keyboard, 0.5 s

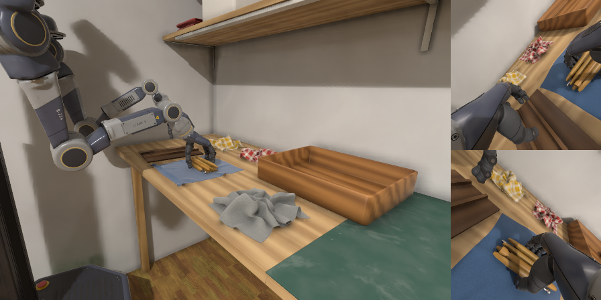R -100 295 878, 0 100 1, 80 -1 60, 56, tips 15 11 124, 21 82 125, 4 82 125, -13 83 122, -28 85 109. L -198 222 1049, 0 100 0, -96 0 -27, 60, tips 15 -9 124, 24 -84 126, 6 -84 125, -10 -40 66, -22 -39 59. Base. Camera 1070, 0 27 96, 100 -1 0

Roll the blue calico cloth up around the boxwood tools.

R> d2 w1 L> x1
